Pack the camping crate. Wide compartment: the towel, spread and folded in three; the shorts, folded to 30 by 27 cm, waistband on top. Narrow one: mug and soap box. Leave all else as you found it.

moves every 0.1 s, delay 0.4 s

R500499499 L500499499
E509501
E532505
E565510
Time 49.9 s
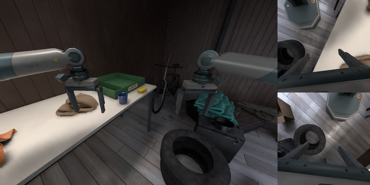C526 R571579347500600500400500503128e638526297 L439577347500600500400500503128e371522298 E502525

E598515
E625519
E641521
E643521
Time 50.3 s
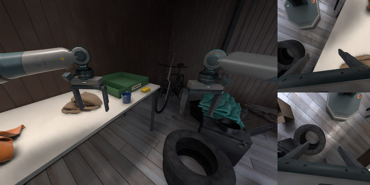C526 R579579343500600500400500509128e643525288 L448576351500600500400500509128e376522306 E506526

E631519
E606516
E571511
hold
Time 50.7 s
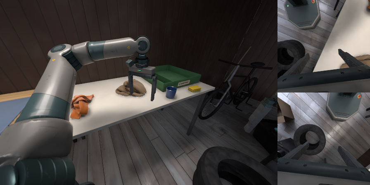C531 R627577291500600500418500558128e656524212 L517574363500600500418500558128e433520360 E536530

hold
hold
hold
hold
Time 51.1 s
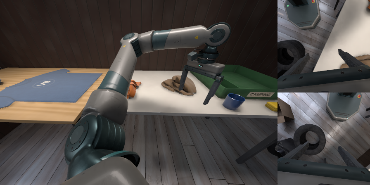C535 R643576233500600500450500587128e635522150 L574573345500600500450500587128e497518378 E561534

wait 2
R499498499 L499498499
R499494499e501496501 L499494499e502496500
R499489500e501491501 L499489499e502490500
R499483500e501484502 L499483500e502484500
R499479500e501479502 L499478500e502479500
R499473499e501475502 L499473500e502475500
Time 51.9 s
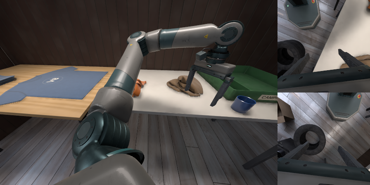C535 R643575229500600500453500588128e633522146 L578573343500600500453500588128e502518378 E563534

R499468499e500472502 L499468499e502472499
R499466499e500472502 L499467499e502472499
R499469499e500473502 L499469499e502473499
R500472500e501474502 L499472500e502474499
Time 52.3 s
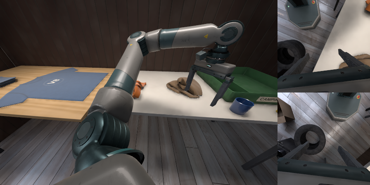C535 R643575229500600500453500588128e633522146 L578573343500600500453500588128e502518378 E563534

R500473500e501475502 L500473500e502475500
R499473500e501475502 L500472499e502474500
R499474499e501475501 L499473499e502475500
R499473499e501475501 L499473499e502474500
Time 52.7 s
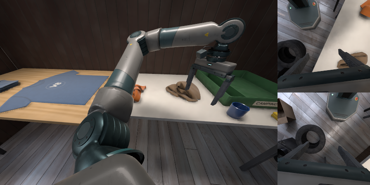C535 R643574229500600500453500588128e633521146 L578571343500600500453500588128e502518378 E563534

R499472499e501474501 L499473499e502474500
R499471499e501473502 L499472499e502473500
R499471499e501473502 L499471499e502473500
R499471499e501473502 L499471500e502473500
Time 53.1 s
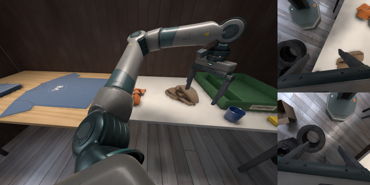C535 R643574229500600500453500588128e633521146 L578571343500600500453500588128e502517378 E563534

R499472500e501473502 L499471500e502473500
R499472500e501473502 L499472500e502473500
R499472500e501473502 L499472499e502473500
R499472499e501473501 L499473499e502473500
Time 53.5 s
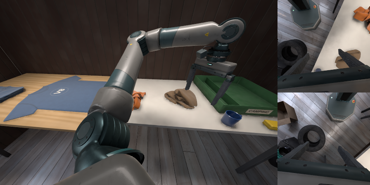C535 R643574229500600500453500588128e633521146 L578571343500600500453500588128e502518378 E563534

R499471499e501473502 L499471499e502473500
R499471499e501473502 L499471499e502473499
R499473499e501474502 L499473499e502474500
R499474500e501474502 L499473499e502474500
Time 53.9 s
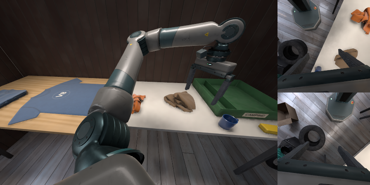C535 R643574229500600500453500588128e633521146 L578571343500600500453500588128e502518378 E563534

R499475500e501475501 L499475500e502474500
R499478499e501476501 L499477500e502476500
R499483499e501481501 L499483500e502481501
R499489499 L499489499e502487500
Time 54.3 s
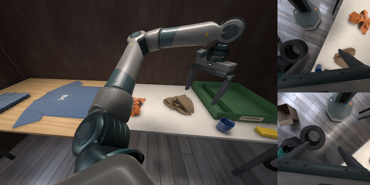C535 R643574229500600500453500588128e632520146 L578571343500600500453500588128e501516378 E563534

Le502495500
hold
hold
B501500501
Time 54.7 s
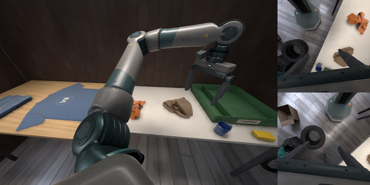C535 R643575229500600500453500588128e633522145 L578572343500600500453500588128e501518378 E563534

B503500507
B507500516
B512500527
B517500536
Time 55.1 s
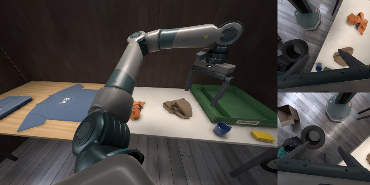C535 R643576229500600500453500588128e633522145 L578573343500600500453500588128e501518378 E563534

B521500545
B525500553
B528500560
L498498500 B531500567
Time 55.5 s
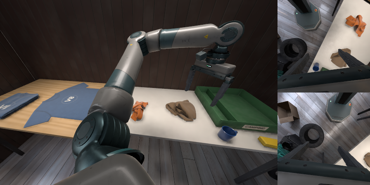C535 R643575229500600500453500588128e633522146 L578573343500600500453500588128e502518379 E563534

B533501573
B536501577
B537501580
B538502582
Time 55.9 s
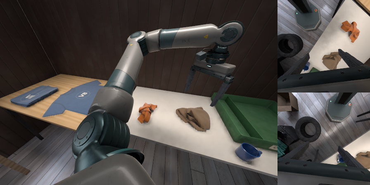C535 R643576229500600500453500588128e629522142 L578573343500600500453500588128e504518378 E563534

B538502583
B538501582
B537501581
B536501578
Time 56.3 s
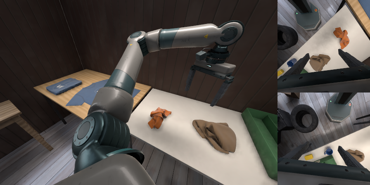C535 R643576229500600500453500588128e628522140 L578573343500600500453500588128e504518377 E563534

B534501574
B532501569
B529501563
B525500555
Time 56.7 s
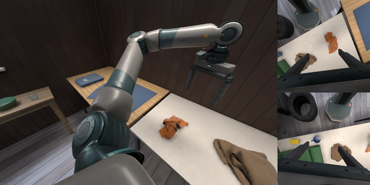C535 R643576229500600500453500588128e628522141 L578573343500600500453500588128e504518377 E563534

B521500547
B518500539
B514500530
B509500520
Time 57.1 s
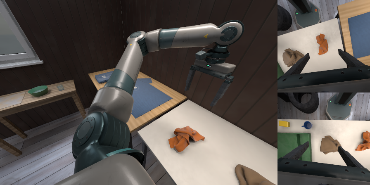C535 R643576229500600500453500588128e632522145 L578573343500600500453500588128e501518378 E563534

B504500509
hold
hold
hold
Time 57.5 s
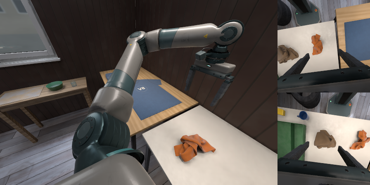C535 R643575229500600500453500588128e631522144 L577573343500600500453500588128e502518377 E563534

hold
hold
hold
hold
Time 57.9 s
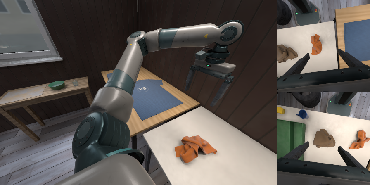C535 R643575229500600500453500588128e633522145 L578572343500600500453500588128e501518378 E563534

hold
E497501
E479506
E450515
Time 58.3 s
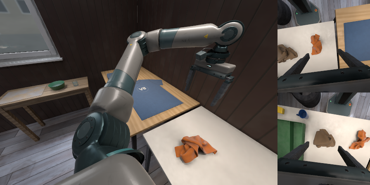C535 R643576229500600500453500588128e632522145 L578573343500600500453500588128e501518378 E563534

E416527
E385537
E364543
E354546
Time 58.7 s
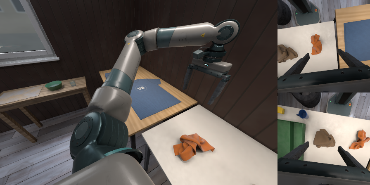C536 R643575235500600500450500586128e636522151 L573572346500600500449500586128e495518378 E561535

E359545
E376540
E404530
E440519
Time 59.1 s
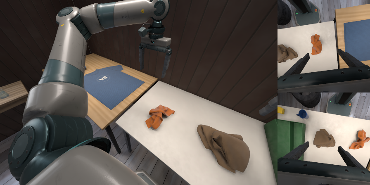C544 R623572298500600500415500553128e656518221 L510569365500600500415500553128e426514358 E533544

hold
hold
hold
hold
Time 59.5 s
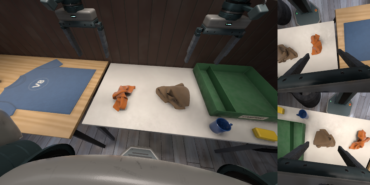C554 R574568349500600500400500505128e640515298 L442565352500600500400500505128e373511305 E504553

hold
hold
R493504501500497500460 L501505497500500500460
R486510503500493500460 L503510495500500500460
R479515506500490500462 L504516493500500500460
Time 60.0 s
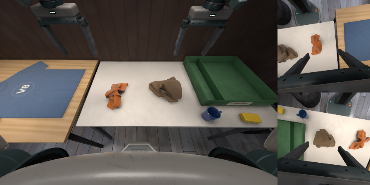C555 R566568354500600500400500499128e635514307 L434565348500600500400500498128e368510296 E500554

R475518507500488500500 L504519492500500500472
R471520508500487500500 L505522490
R468523509500485500500 L505524489
R464526510501483500500 L507527488
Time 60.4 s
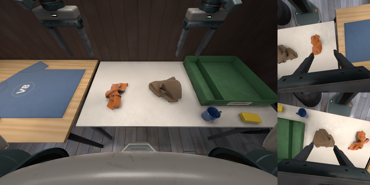C555 R564569355500600500400500495088e634515308 L435566347500600500400500499088e368511296 E500554

R461528511501482500500e470512526 L507529488e498510503
R459529512501481501500e467512526 L508530487e498510503
R459529512500481501500 L507531487e499511504
R459529512500480501500 L508531486e498513505
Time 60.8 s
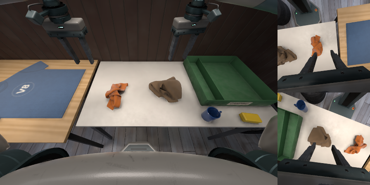C555 R553577358500600499403500477070e627517315 L437575344500600500400500499060e367514297 E500554

R459529512500480500500 L508531487e499513506
R459530512501480500500 L508531486e500512506
R459530512501481500500 L508532487
R460530512501481501500 L508531486
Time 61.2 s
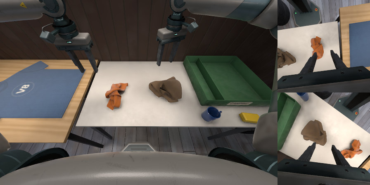C555 R539587362500600499410500456070e616521324 L439586340500600500400500499060e366517297 E500554

R460529512501481501500 L508531487500499500500
R460529512501481501500 L508531487
R459529512501480500500 L508531487
R459530512501480500500 L508531487
